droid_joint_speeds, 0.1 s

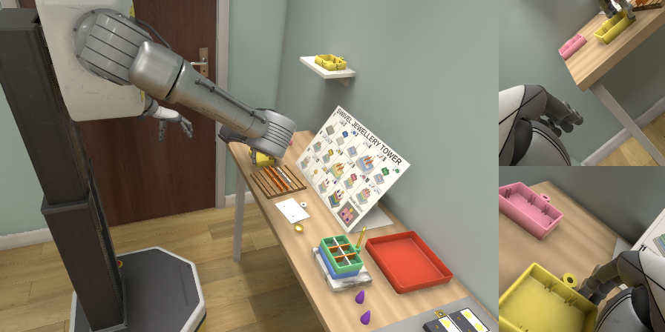R joints 58 16 -99 90 17 -75 111, 555 76 826, 0 0 -100, 100 -1 0, 69, tips 12 9 134, 26 94 135, 7 94 135, -11 43 68. L joints -50 11 -12 134 0 -40 0, 246 311 833, 13 5 -99, -99 5 -13, 104, tips 9 10 133, 25 -112 135, 7 -113 135, -11 -113 131. Torso joints 859. Base. Camera 101 -895 1550, 31 75 -58, 94 -33 6

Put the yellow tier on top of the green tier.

[0.10, 0.13, 0.14, 0.34, 0.10, -0.23, -0.07, 0.48, 0.000, 0.000, 0.000, 0.000, 0.000, 0.000, 0.000, 0.000, 0.000, 0.000, 0.000, 0.000, 0.00, 0.00, 0.00, 0.00, 0.00, 0.00, 0.00, 0.00, 0.000, 0.000, 0.000, 0.000, 0.000, 0.000, 0.000, 0.000, 0.000, 0.000, 0.000, 0.000, 0.000, 0.000, 0.000, 0.00]
